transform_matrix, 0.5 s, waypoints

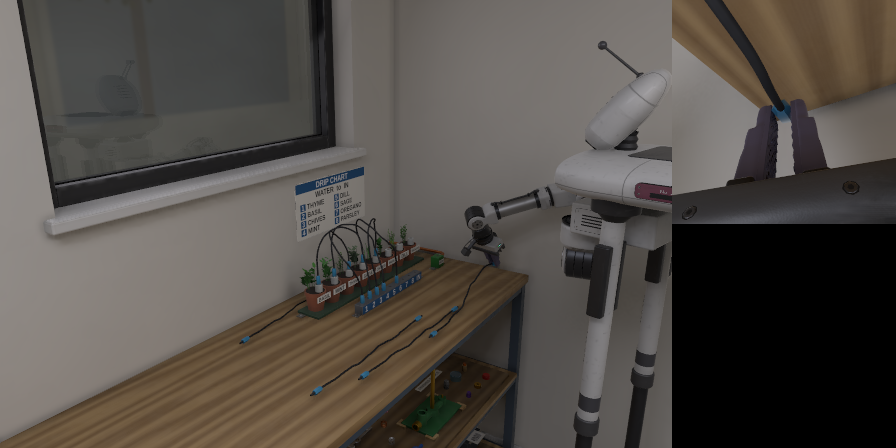R 677 -227 945, 0 -54 -84, 100 -1 1, 13. Base. Camera -434 1386 1660, 75 -60 -28, -63 -77 -3
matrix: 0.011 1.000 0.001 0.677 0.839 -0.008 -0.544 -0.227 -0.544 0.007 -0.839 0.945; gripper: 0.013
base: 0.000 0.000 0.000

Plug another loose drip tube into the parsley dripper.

matrix: 0.398 0.915 -0.063 0.715 0.901 -0.403 -0.163 -0.188 -0.175 0.008 -0.985 0.984; gripper: 0.000
